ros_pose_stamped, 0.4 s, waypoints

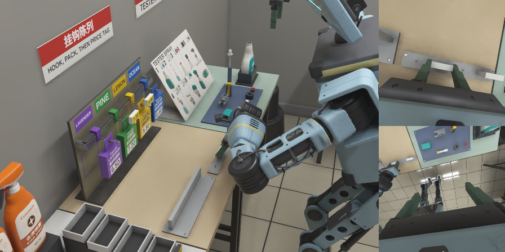R 357 -243 445, 0 0 -100, 0 -100 0, 110. L 466 110 40, 47 -1 -88, -1 -100 0, 49. Base. Camera 127 1355 997, 29 -78 -55, -94 -34 -2
right_pose: {position: {x: 0.3569, y: -0.2434, z: 0.4453}, orientation: {x: 1.000, y: 0.000, z: 0.000, w: 0.000}}
right_gripper: {position: 0.1100}
left_pose: {position: {x: 0.4658, y: 0.1098, z: 0.0397}, orientation: {x: 0.971, y: -0.004, z: 0.241, w: 0.002}}
left_gripper: {position: 0.0490}
base: {forward: 0.0000, left: 0.0000, turn_left: 0.000}

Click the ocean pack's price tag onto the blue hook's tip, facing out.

left_pose: {position: {x: 0.4658, y: 0.1098, z: 0.0527}, orientation: {x: 0.971, y: -0.004, z: 0.241, w: 0.002}}
left_gripper: {position: 0.0390}
base: {forward: 0.0000, left: 0.0001, turn_left: 0.000}
